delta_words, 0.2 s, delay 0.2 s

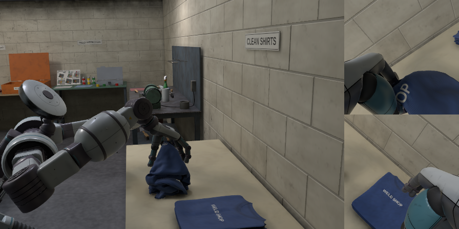R -29 458 1237, 0 100 0, 94 0 34, 119, tips 21 -14 152, 30 130 154, 6 130 155. L -28 578 1726, 16 99 1, -98 16 -10, 3, tips 21 -43 153, 29 -67 155, 7 -65 155. Base. Camera 774, -1 22 98, 100 3 0

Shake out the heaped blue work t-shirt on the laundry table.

R right 0 L left 11 up 72 near 9 cw 3 tipright 8 close 3t505464485i500525489m500512494
